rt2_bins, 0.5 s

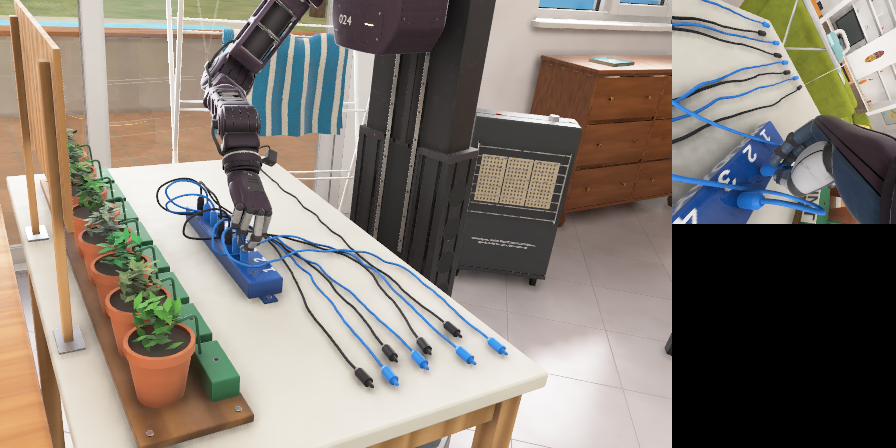R 428 89 64, 25 -3 -97, 14 99 0, 1, tips 9 33 103, 20 44 104, 4 50 105, -8 35 49, -18 34 44. Base. Camera 1025 857 536, -66 -63 -40, -72 69 9

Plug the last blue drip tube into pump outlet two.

0 126 128 127 128 128 128 255 127 123 131 128 130 130 128 130 129 127 128 127 128 128 127 128 128 128
